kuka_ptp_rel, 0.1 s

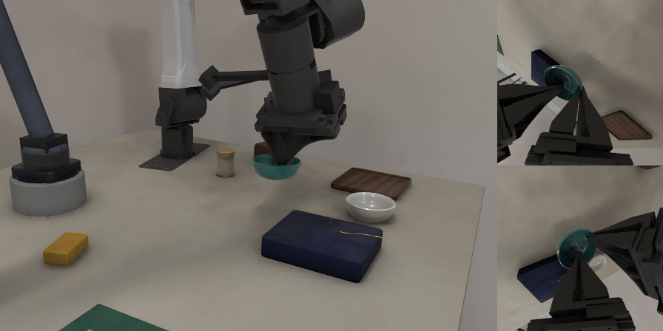R joints 47 25 86 45 81 59, 324 77 87, 16 40 -90, 14 90 42, 0. L joints 25 -5 123 37 77 35, 312 113 76, 27 -38 -89, -7 91 -41, 4. Camera 462 -525 267, -28 91 -30, 95 30 3

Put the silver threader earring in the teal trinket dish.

R: PTP_REL {A1 0.00, A2 0.00, A3 -0.01, A4 0.13, A5 0.01, A6 0.01}
R: GRIP(0.0)
L: GRIP(0.0)
